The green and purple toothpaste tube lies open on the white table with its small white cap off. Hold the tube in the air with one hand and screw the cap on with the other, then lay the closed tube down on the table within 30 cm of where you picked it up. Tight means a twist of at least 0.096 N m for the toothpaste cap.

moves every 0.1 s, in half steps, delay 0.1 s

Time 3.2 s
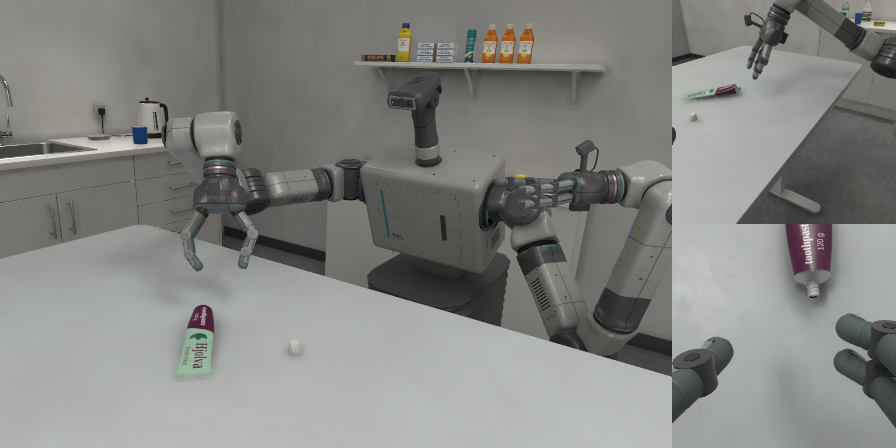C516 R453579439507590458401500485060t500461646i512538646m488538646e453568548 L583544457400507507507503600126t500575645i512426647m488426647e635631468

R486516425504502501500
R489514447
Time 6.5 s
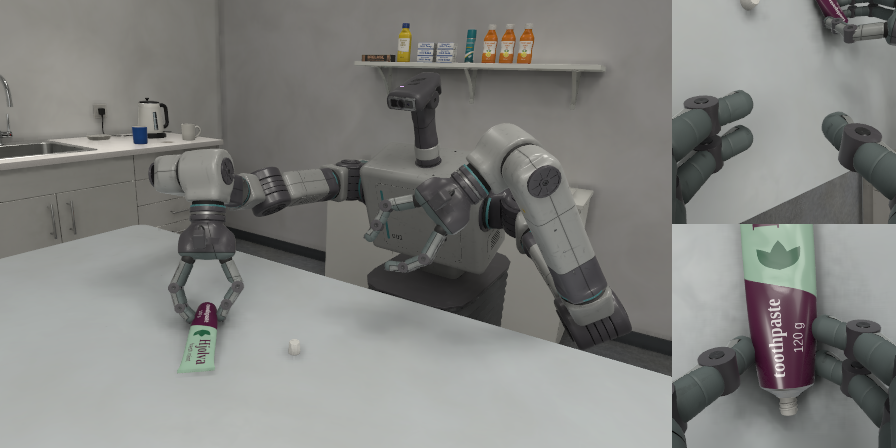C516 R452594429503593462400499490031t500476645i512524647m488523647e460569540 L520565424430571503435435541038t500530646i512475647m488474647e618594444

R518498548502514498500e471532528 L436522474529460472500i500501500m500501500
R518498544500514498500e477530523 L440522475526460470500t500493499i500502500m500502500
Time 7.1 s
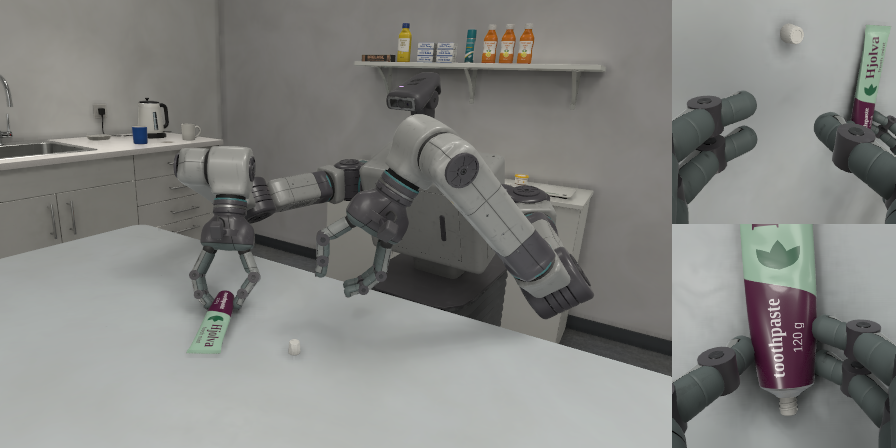C516 R456594439499592462400500503032t500475646i512524647m488524647e452575549 L503574415456590500411456488034t500526645i512475646m488476646e598578443

R501500506t500498500i500502500m500502500 L455524482515454472500
R500498502504500499500t500498500i500503500m500503500 L458522483513452472500
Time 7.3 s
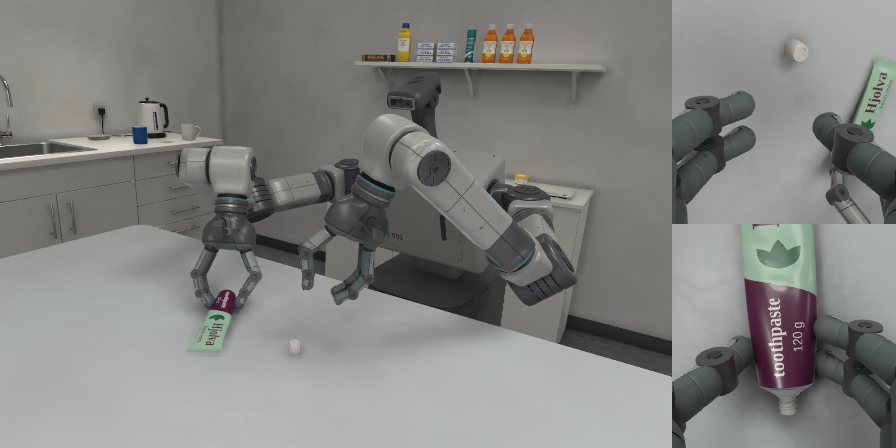C516 R457594440499593462400500502034t500474646i512526647m488524646e452576549 L498577413465594499410467471034t500526645i512475646m488475646e591573445

R500498502508500499500t500494500i500506500m500507500 L462522485511450472500
R502496500516500498500t500493500m500510501 L466522488509450473500
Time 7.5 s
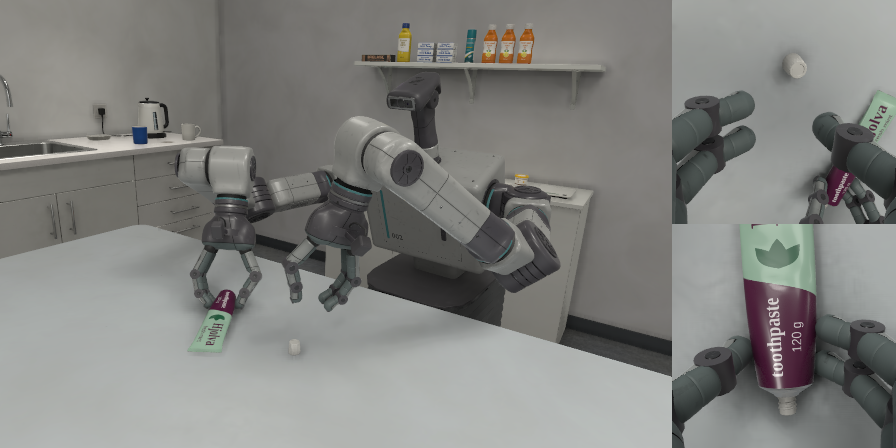C516 R457594440499594465400500503037t500472646i512528647m488525646e453575548 L494580411476597499414478453034t500526645i512475646m488475646e583568448

R500494498520500499500t500495500m500510501 L470522488505452473500
R502494498524500499500m500508500 L477516491503458477500
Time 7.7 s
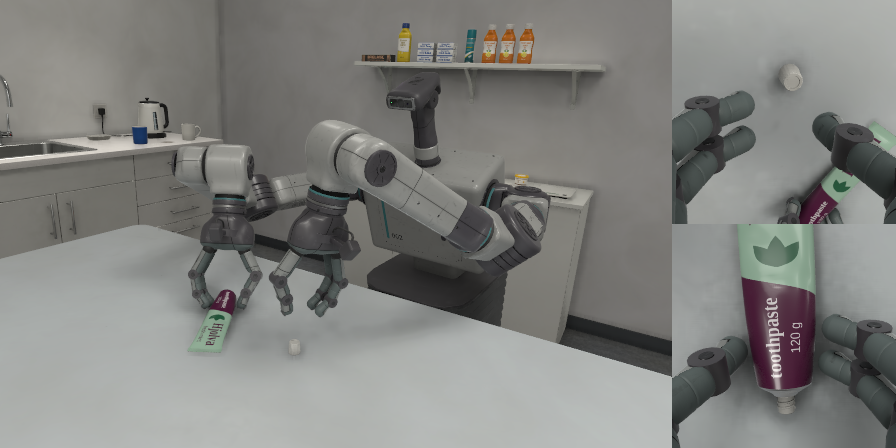C516 R456594439499596472400500503047t500468646i512531647m488532647e456571544 L491582409486599498422488438034t500526645i512475646m488475646e575561453

R502494500522500499500m500504500 L485512496500466484500
R504494499518500500500m500499500 L494508499499478490500
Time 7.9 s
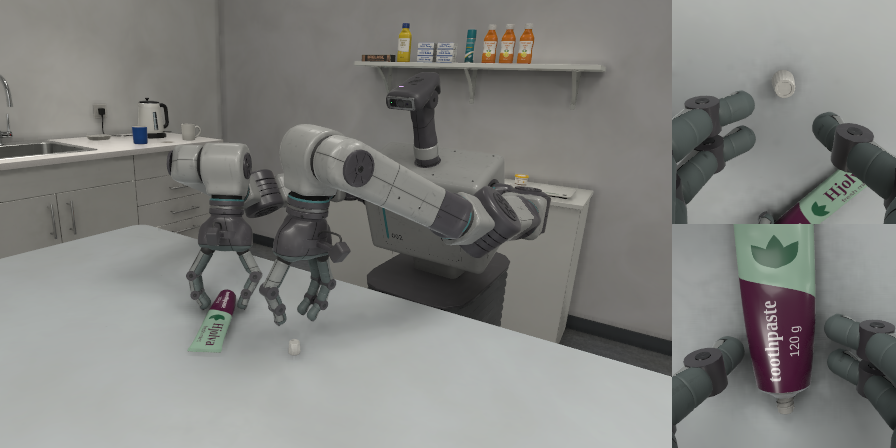C516 R456594439500598480400501503049t500467646i512532647m488535647e461567540 L489584408493600497430493429034t500526645i512475646m488475646e569556458

R502494502512500500500m500497500 L498506502499486494500
R502496502506500501500 L502502504499494496500
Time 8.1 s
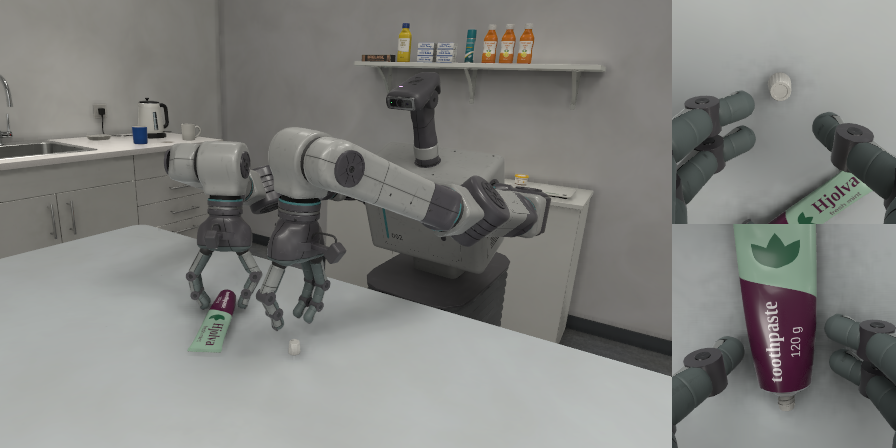C516 R456594439500599485400501503048t500467646i512532647m488534647e464564538 L488585408496600497434495425034t500526645i512475646m488475646e566553461

hold
L505498507
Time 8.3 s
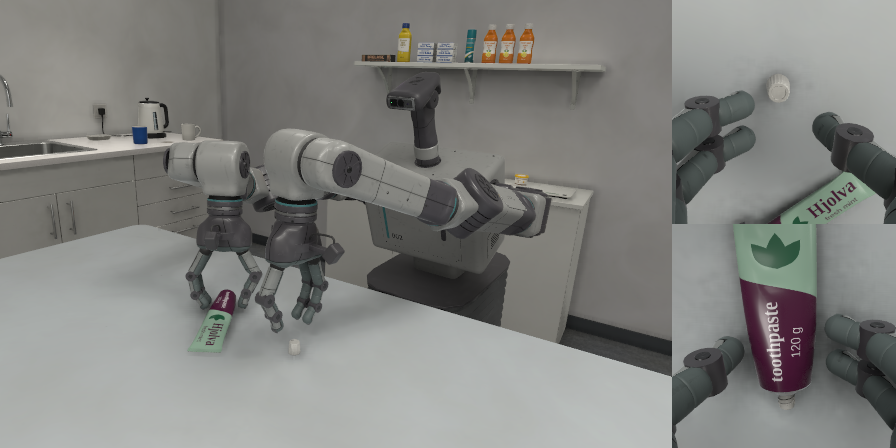C516 R456594439500599486400500503048t500467646i512532647m488533647e465564537 L488585408497600497435496425034t500526645i512475646m488475646e565551463

hold
hold
R502500504500498500500
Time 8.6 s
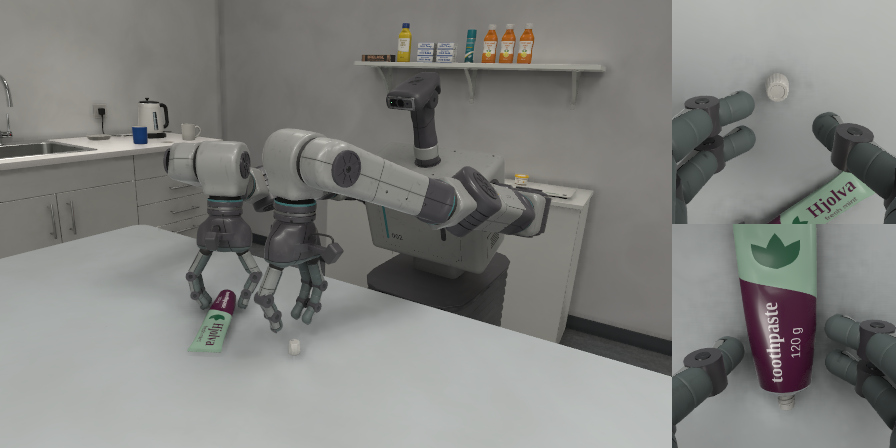C516 R456594439500599486400500503048t500467646i512532647m488533647e464564537 L487585408497600497434495425034t500526645i512475646m488475646e564551463

R505502505500496500500
R505502505500496500500
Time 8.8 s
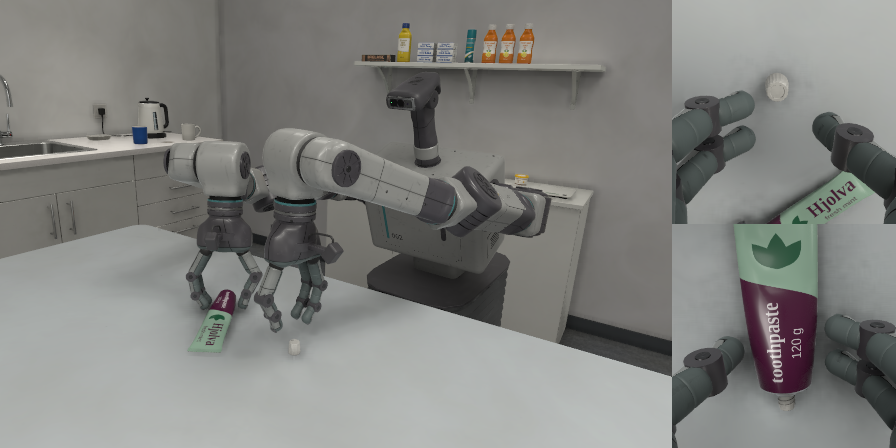C516 R457594439500599486400500501048t500467646i512532647m488533647e464564538 L487585408497600497434495425034t500526645i512475646m488475646e564551463

hold
hold
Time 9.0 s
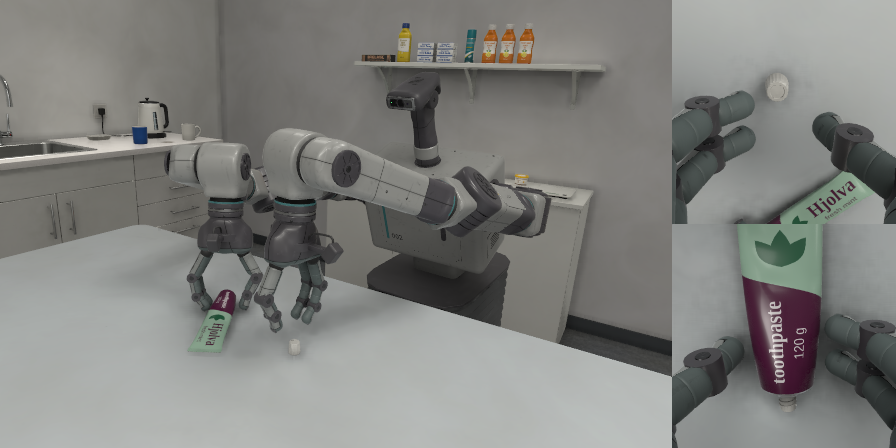C516 R457595439500599486400500500048t500467646i512532647m488533647e464565538 L487585408497600497434495425034t500526645i512475646m488475646e564551463

L511500505500492500500
L512504502500486502500
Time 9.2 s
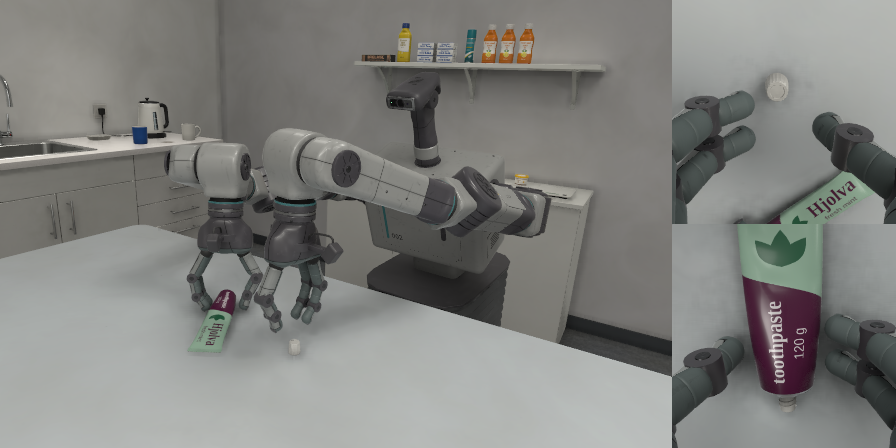C516 R457595439500599486400500500048t500467646i512532647m488533647e464565538 L488585407497600497436495423034t500526645i512475646m488475646e564551463

L512510500500478502500
L514518500500472502500
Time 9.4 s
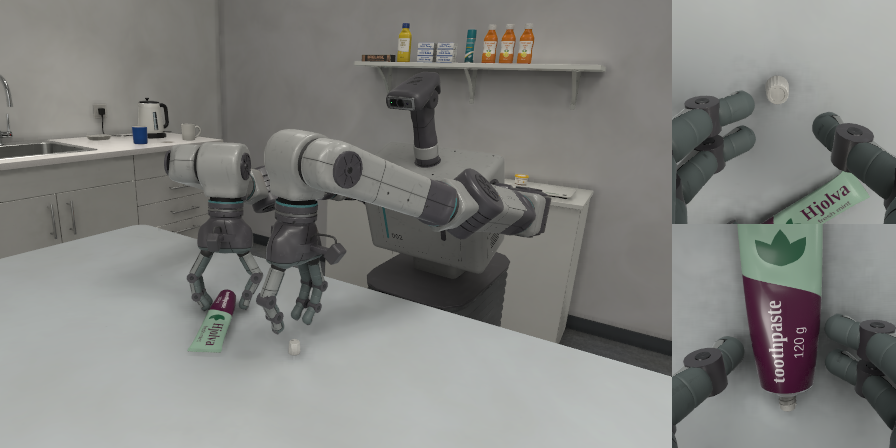C516 R457595439500599486400500500048t500467646i512532647m488533647e464565538 L488586407496600497442495419034t500526645i512475646m488475646e566553461

R501496504 L510520503500468502500
R501496504t500503500i500497500m500497500 L510526503502468502500t500498500i500502500m500502500
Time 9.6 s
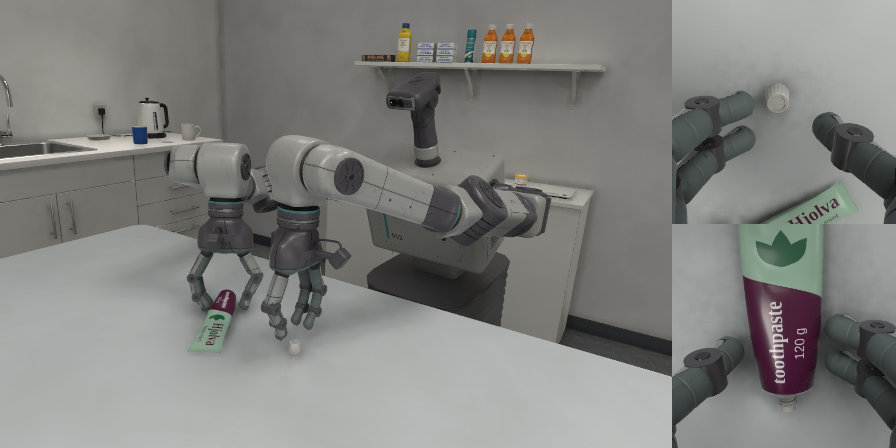C516 R457595439500599486400500500048t500467646i512532647m488533647e464565538 L489589406496600496452495413034t500526645i512475646m488475646e568556459

Rt500509500i500491500m500491500 L506526503502472502500t500493500i500508500m500508500
Rt500505500i500496500m500495500 L506528503500476500500t500489500i500511500m500512500
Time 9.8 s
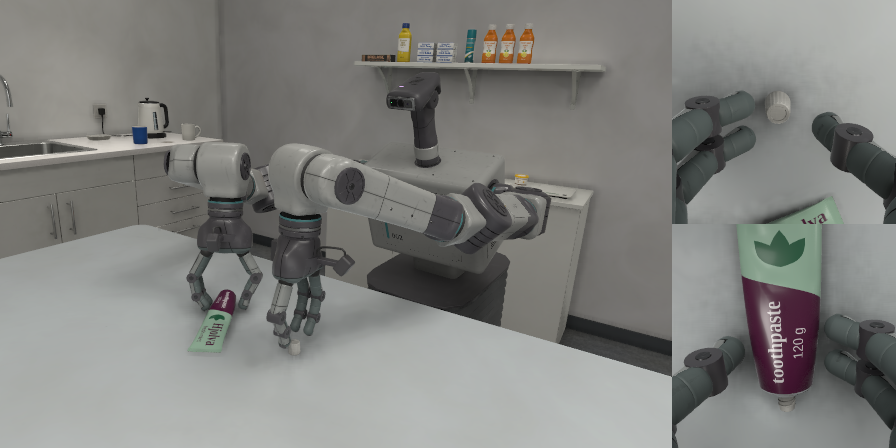C516 R457595439500599486400500500042t500470646i512529647m488530647e464564538 L489592406496600497461496408030t500524645i512477646m488477646e569559458

Rt500509498i500493499m500493499 L504520503500484500500t500489500i500511500m500512500
Rt500521492i500484495m500484495 L505514505500490500500t500499500i500501500m500501500
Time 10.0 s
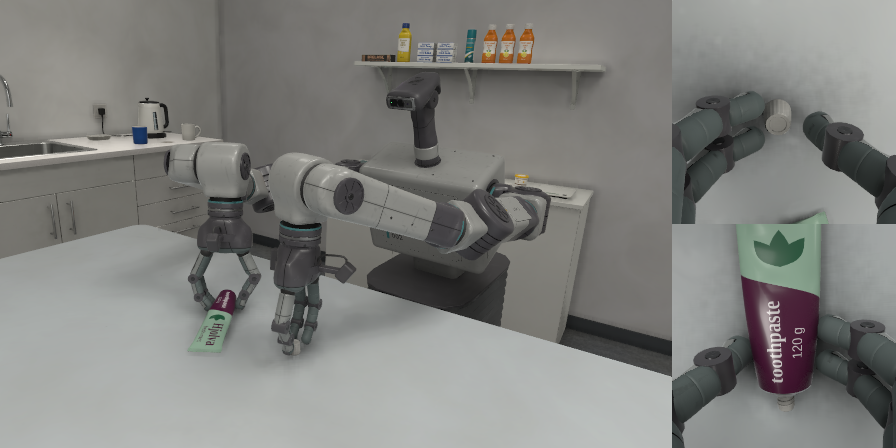C516 R457595439500599486400500500035t500474645i512526647m488526647e464564538 L489594406497600496467496406015t500516645i512484646m488485647e569561457

Rt500531486i500475491m500475491 Lt500496499i500504499m500504499
R502496504t500530485i500473489m500476491 Lt500497500i500504500m500503500
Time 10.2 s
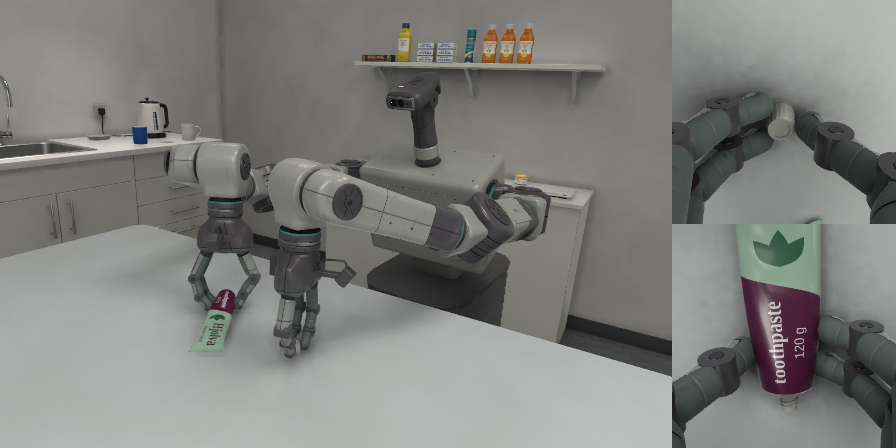C516 R457595439500599486400500500029t500478644i512525646m488523646e464564538 L489595406497600496469496405014t500516645i512484646m488485646e570562457

Rt500530485i500472489m500476491 Lt500498500i500502500m500503500
Rt500529486 Lt500496499i500503499m500504499
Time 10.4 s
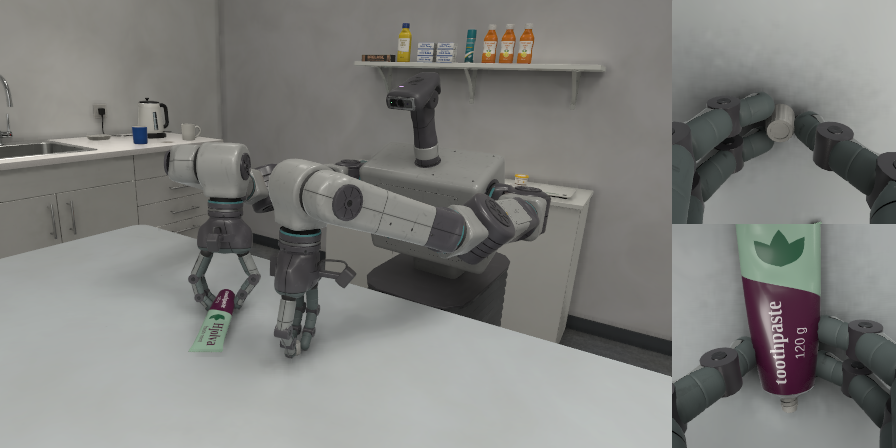C516 R457595439500599486400500500028t500478644i512525646m488523645e464564538 L490595406497600496469496405010t500514645i512487646m488487647e570562457

Ri500473490 Lt500495497i500503498m500504498
Lt500493498i500505499m500506498
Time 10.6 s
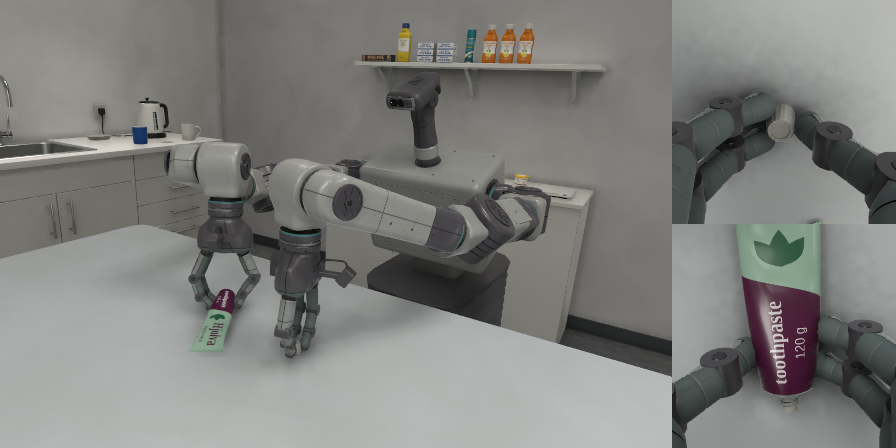C516 R457595439500599486400500500028t500478644i512524646m488523645e464564538 L490595406497600496469496405009t500513645i512487646m488488646e570561457

Lt500494498i500504499
R502494504 L503496506
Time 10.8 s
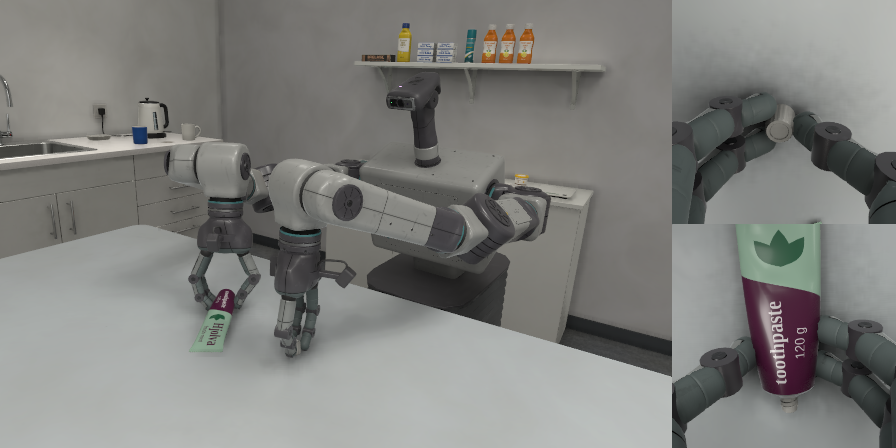C516 R457595439500599486400500500028t500478644i512524646m488523645e464564538 L490595406497600496469496405008t500513645i512488646m488488646e570561457

R502484504 L503490506
R504470503498502500500 L505478505
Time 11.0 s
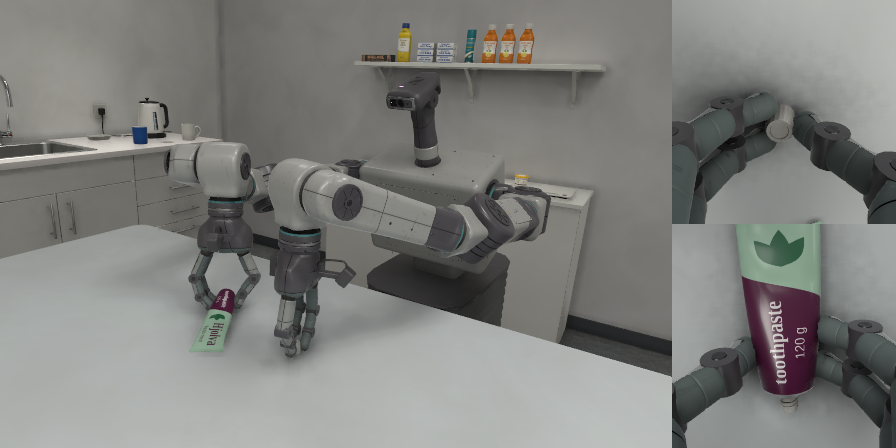C516 R457594439500599486400500500028t500478644i512524646m488523645e464564537 L489595406497600497469496405008t500513645i512488646m488488646e569561457

R511452505496510502500 L509460507500498502500
R519440506490520503500 L513444510502496504500
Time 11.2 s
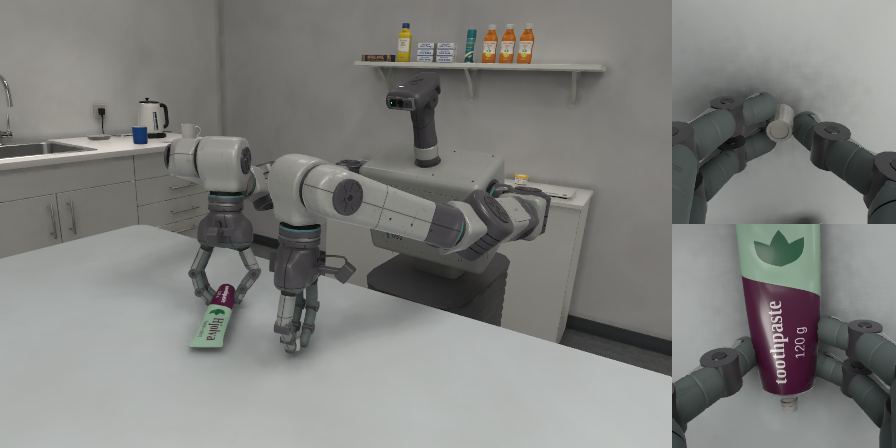C516 R457590439499599485400500503028t500478644i512524646m488523645e465562537 L490591406496600497469496405008t500513645i512488646m488488646e569559458

R521444507482536504500 L520436512507488507500
R519462508476548505500t500528487m500477492 L524434513511480511500
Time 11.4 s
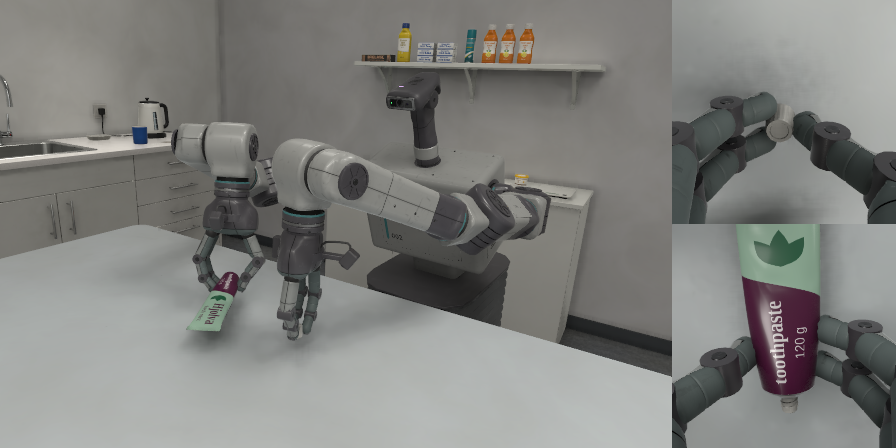C516 R460583439495598480401498515028t500478644i512524646m488523645e463561539 L491584407494600499473497404008t500513645i512488646m488488646e570556457

R517474506474554505500 L526442513516472512500
R519474504472554504500 L530446512520470514500
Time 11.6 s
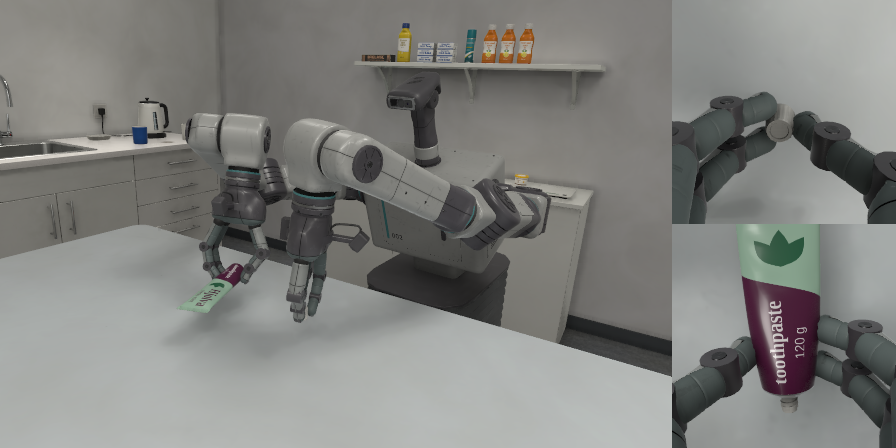C516 R461581440489596473406499534028t500478644i512524646m488522646e459563542 L493578408490599503483501402008t500513645i512488646m488488646e573554456

R523472503470552500500e483522512 L530452514522470515500
R523474505467552498500 L532452516522468513500
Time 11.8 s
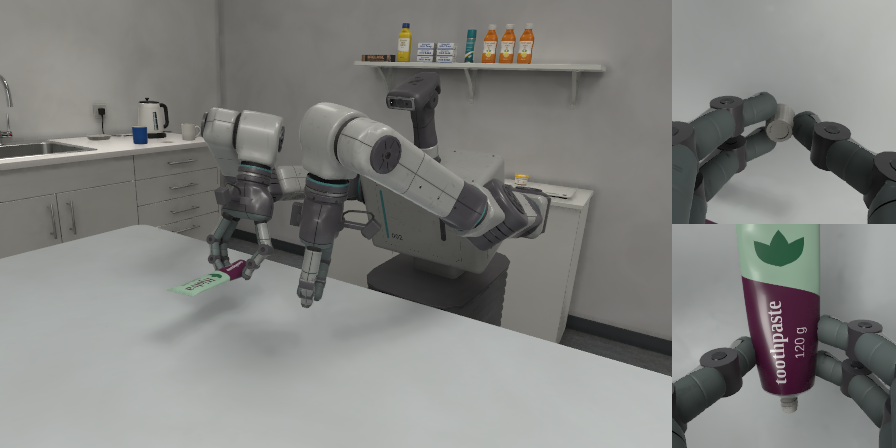C516 R463578440482592465414503551028t500478644i512524646m488522646e457564544 L496573409484598509493508401008t500513645i512488646m488488646e576555454

R525478505467552496500 L532454516522468511500
R525474507465550494500 L533452518524470511500
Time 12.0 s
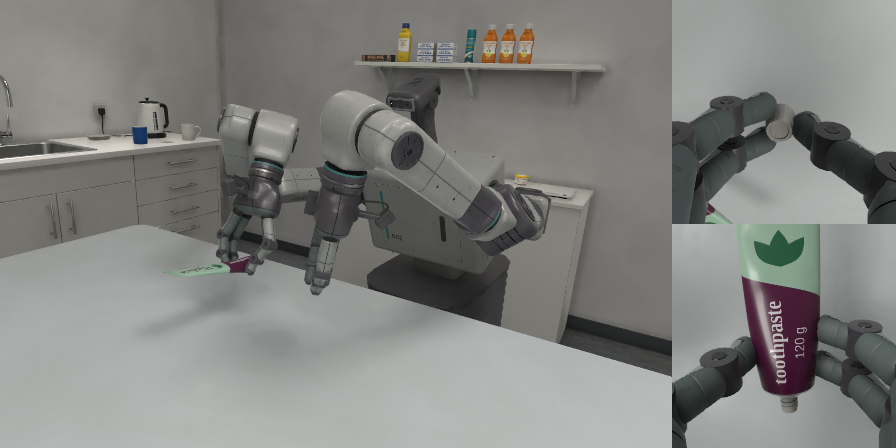C516 R465576439476588458425511565028t500478644i512524646m488522646e455566545 L499569410478597514504516401008t500513645i512488646m488488646e579556451

R529474506463548493500 L537456519526470511500e534500483
R527476507461546493500 L537460519526472511500e538500481
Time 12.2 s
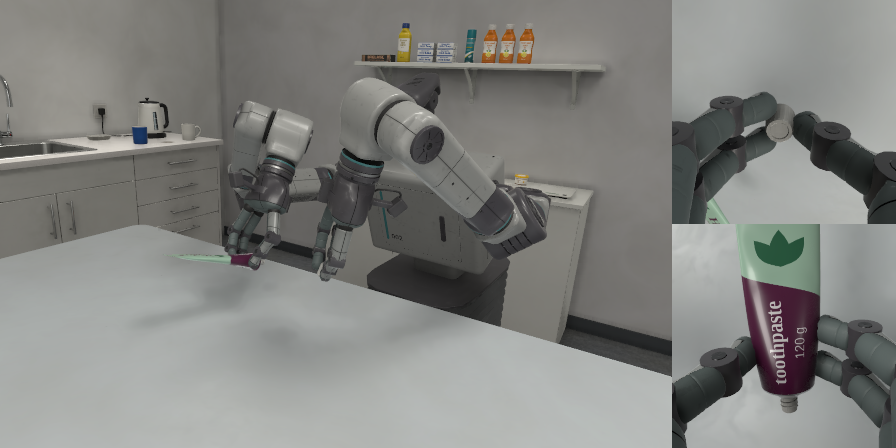C516 R468574440470582452438522575028t500478644i512524646m488522646e454567547 L502564412472594521514525404008t500513645i512488646m488488646e584557449

R529478504461544491500t500527488i500474490m500478492 L535460518525472509500e536502485
R531480504458544487500 L533464520529472506500e531506488
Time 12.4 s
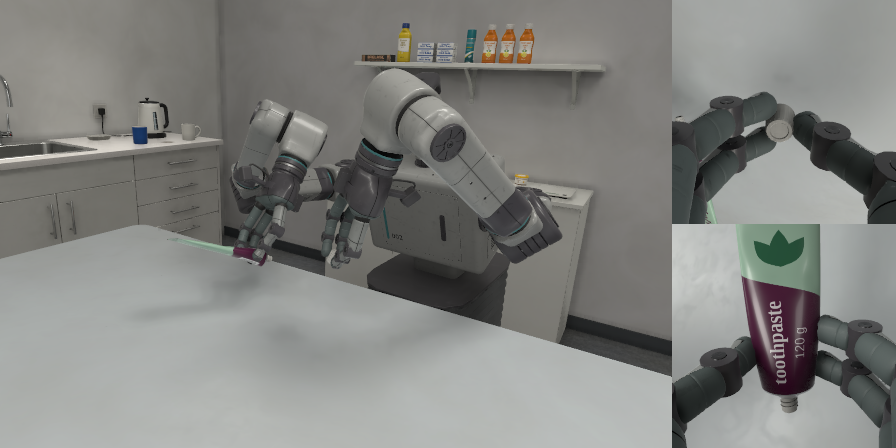C516 R471571440464576445452535580028t500478644i512524646m488522646e453569547 L506560414467591526523534409008t500513645i512488646m488488646e588558447

R533480504458542485500 L533466520529472506500e529512488
R535478506456540486500e500502502 L533466520529472506500e533514488
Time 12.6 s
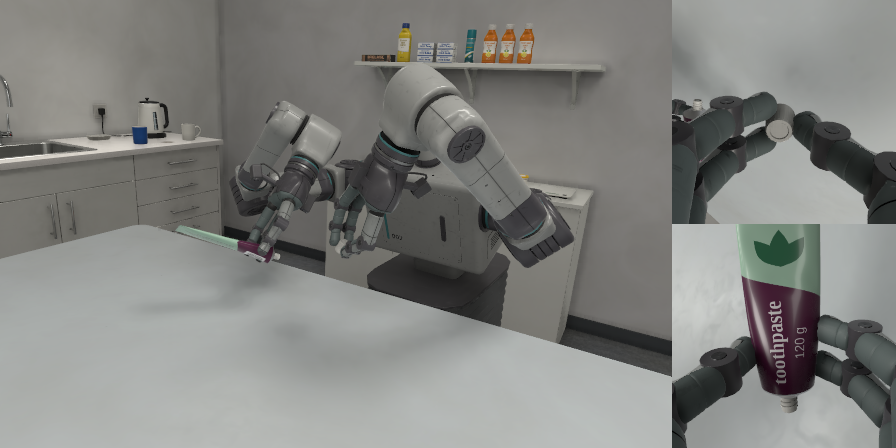C516 R474570440460569440466550580028t500478644i512524646m488522646e453571547 L509557416462587531531544416008t500513645i512488646m488488646e592559445

R537476507454538486500e498494502 L533468522531472506500e535512487
R537478507454534484500e497482504 L529472522531474504500e537510487
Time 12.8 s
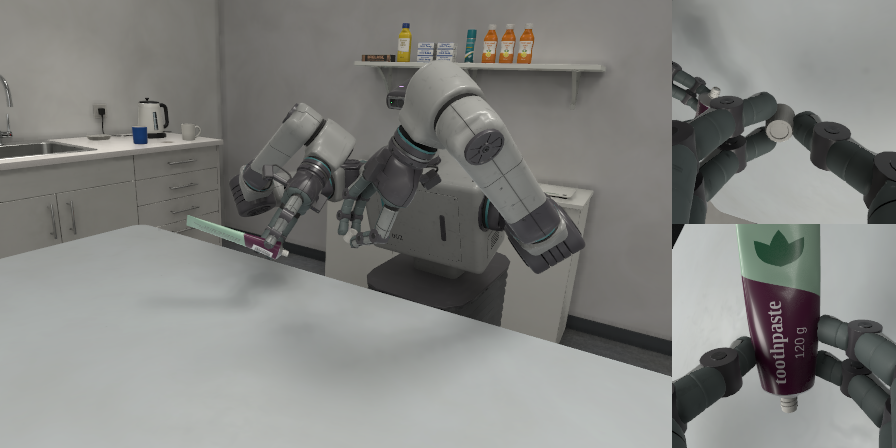C516 R477567440454561435480564574028t500478644i512524646m488522646e453569548 L512553418457583536538553424008t500513645i512488646m488488646e597561444

R539480505451532480500e499472504 L527476523533476504500e541510487
R537482503451530480500e502468500 L523478521533476502500e539510491
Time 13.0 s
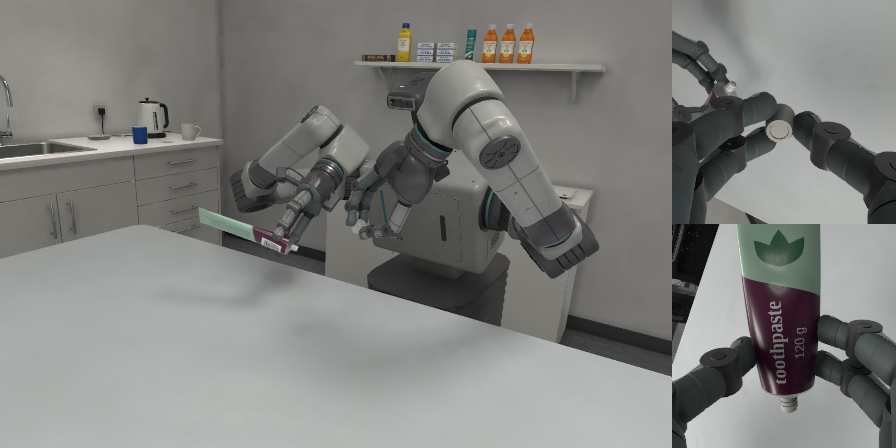C516 R481565440450553431493577564028t500478644i512524646m488522646e453566548 L515551420452577541544562435008t500513645i512488646m488488646e602562442

R541480505449528478500e506460499 L521482522534476502500e537514491
R543480505449526478500e510452497 L519484522536478501500
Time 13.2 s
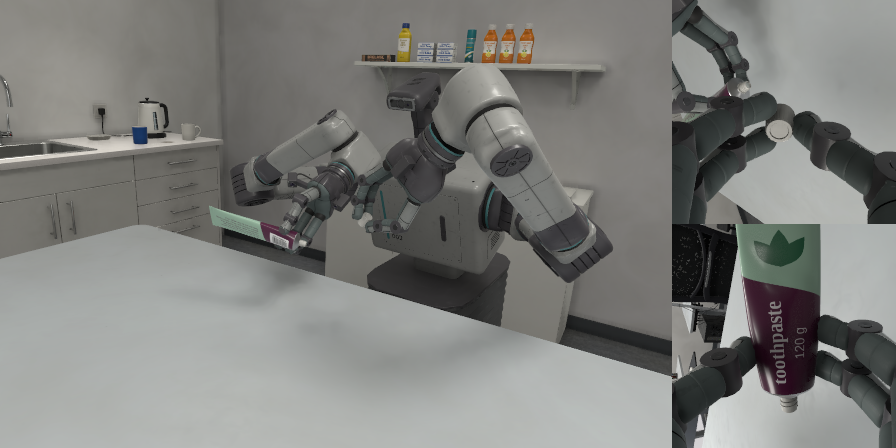C516 R485564440447544427505587549028t500478644i512524646m488522646e453562548 L517549422448572545549569447008t500513645i512488646m488488646e607564441

R543480507449524478500e517444494 L515488522536478501500
R545484506449520476500e521448491 L509492521536480499500
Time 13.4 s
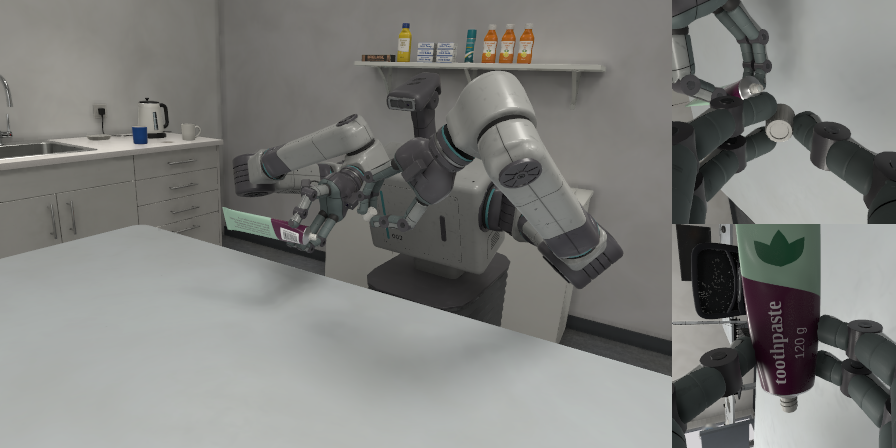C516 R490562441443534425515594531028t500478644i512524646m488522646e455556548 L519548424443565550552576461008t500513645i512488646m488488646e610567441

R545482506447518477500e525446491 L505496520536482499500
R547484504447514477500e536448483 L498500518536482497500
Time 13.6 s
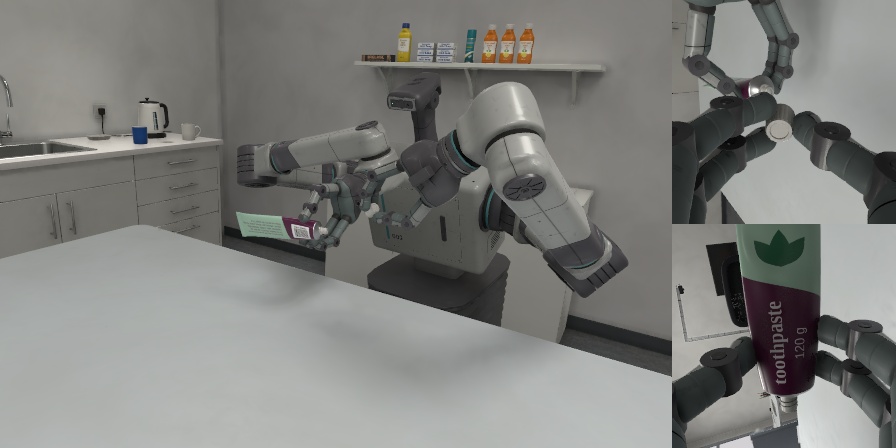C516 R495560441441524423525596511028t500478644i512524646m488522646e457550547 L519547426440558555555580475008t500513645i512488646m488488646e612571440

R545484504449512478500e538452483 L496502517534484498500
R545486504453508478500e542460480 L492504515532486498500
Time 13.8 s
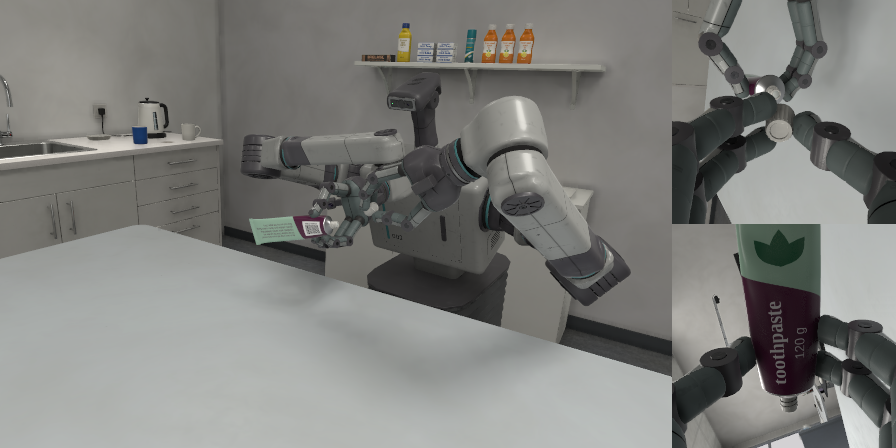C516 R500558441439514422533594492028t500478644i512524646m488522646e461544545 L519548427437552558557581489008t500513645i512488646m488488646e614574440

R535486506461506483500e536470483 L492504513526490499500
R527490505470504486500e528478486 L489506511522492499500
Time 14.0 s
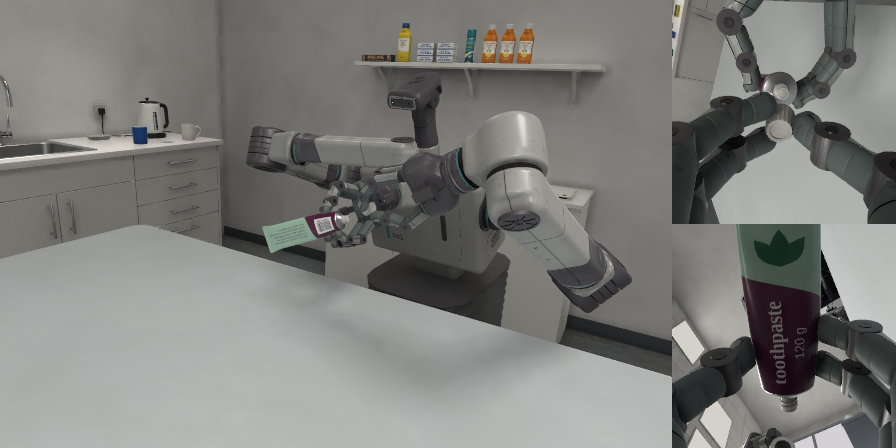C516 R504557441438507422538590478028t500478644i512524646m488522646e465540544 L518548428435547560558582499008t500513645i512488646m488488646e615577441

R519494504479502491500e521480489 L491504509514496500500
R512492502487502494500e517488492 L495502505508498499500
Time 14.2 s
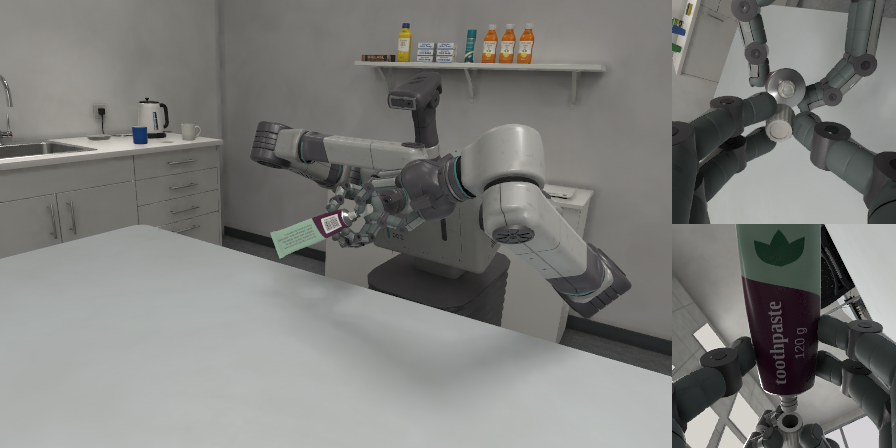C516 R506556441437503422542586470028t500478644i512524646m488522646e468538543 L517549429434543561558582505008t500513645i512488646m488488646e615579441

Re507496493
R501494504498500500500 L499496504
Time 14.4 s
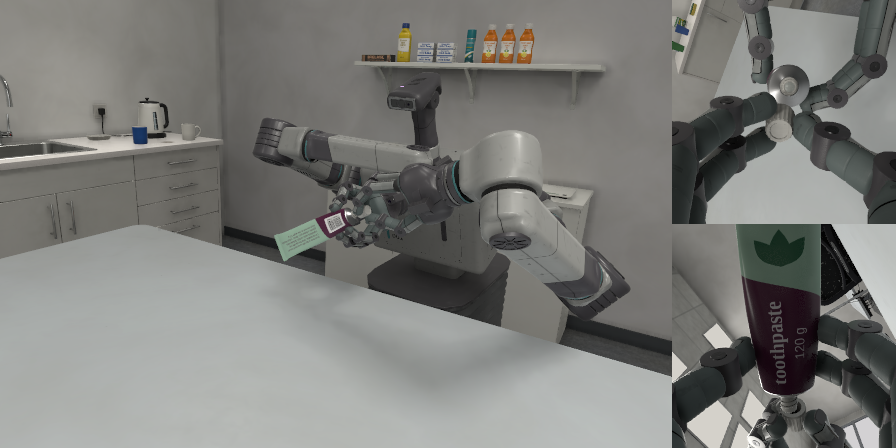C516 R507556441437502422543584468028t500478644i512524646m488522646e469537543 L516549429434542562558581507008t500513645i512488646m488488646e615580441

L499496506500500500500
L499496504
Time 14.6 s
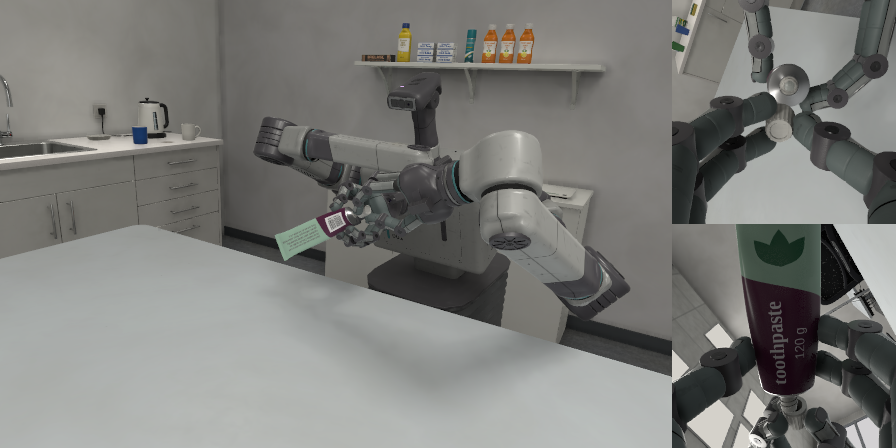C516 R507556441437502422542585467028t500478644i512524646m488522646e469537543 L516549429434542562558581507008t500513645i512488646m488488646e615580441

hold
hold
R500496502 L501496506
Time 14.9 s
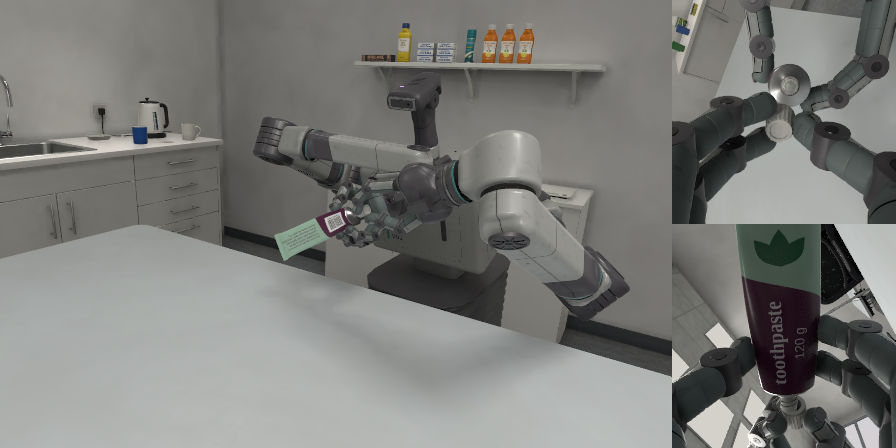C516 R507556441437502422542585467028t500478644i512524646m488522646e469537543 L516549429434542562558581507008t500513645i512488646m488488646e615580441

L501494508
hold
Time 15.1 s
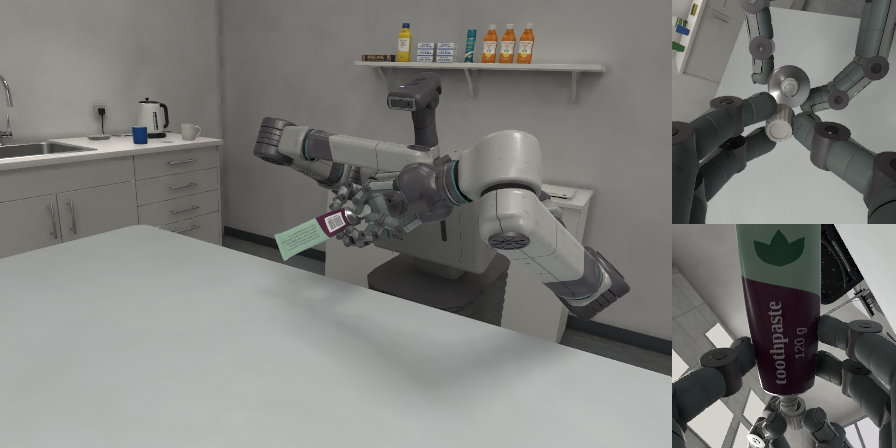C516 R507556441437502422542585468028t500478644i512524646m488522646e469537543 L516549429434542562558581507008t500513645i512488646m488488646e615580441

hold
hold
L502502512509494493500t500494498m500506498
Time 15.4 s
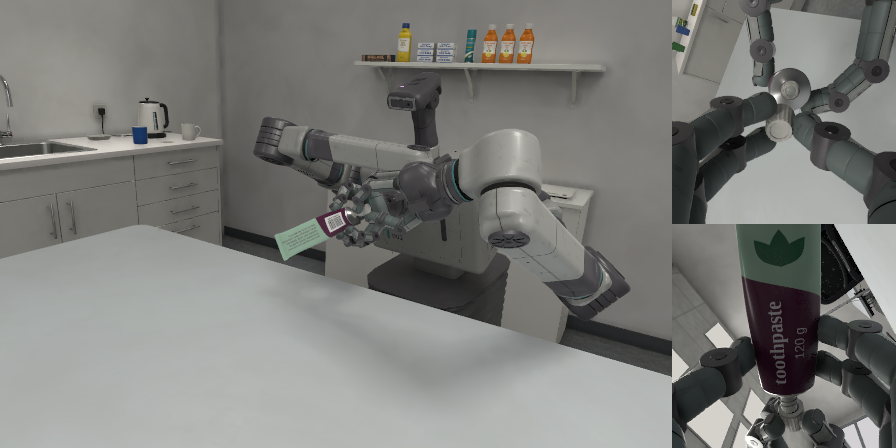C516 R507556441437502422542585468028t500478644i512524646m488522646e469537543 L516549430434542562558581507008t500513645i512488646m488488646e615580441

L505504520517492488500i500505498
L503504522513494490500t500493497m500507497
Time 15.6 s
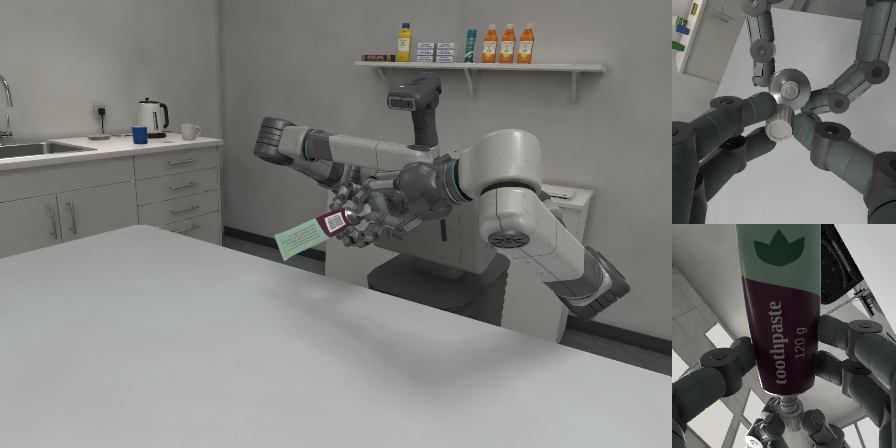C516 R507556441437502422542585468028t500478644i512524646m488522646e469537543 L517549431433542562560579512008t500513645i512488646m488488646e616581441

L500500518
L498500516
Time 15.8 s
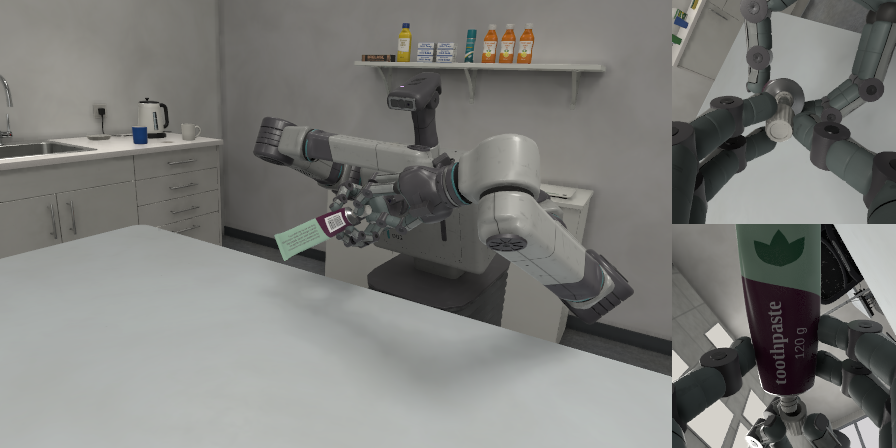C516 R507556441437502422542585468028t500478644i512524646m488522646e469537543 L517550432434541562562577516007t500513645i512488646m488489646e617582441

L498498514500500500500
Rt500526489m500478491 L497498510i500505498
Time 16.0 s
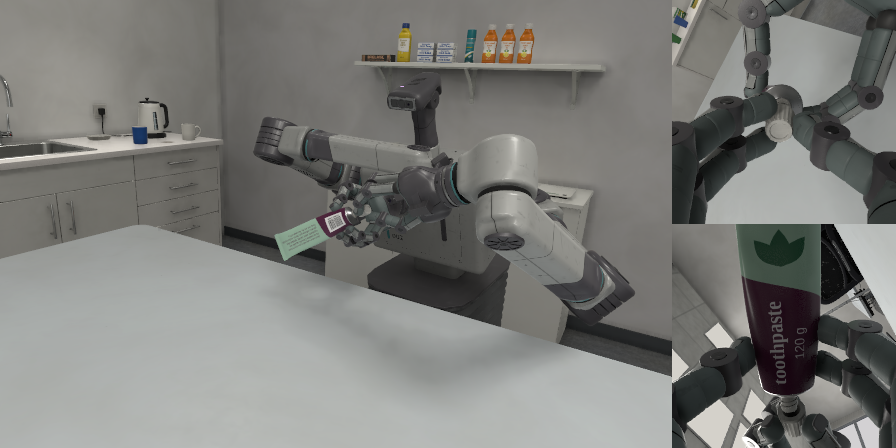C516 R507556441437502422542585468028t500478644i512524646m488522646e469537543 L517550434434541562562577516007t500512645i512488646m488489646e617582441

L499496508
L499496508498496498500
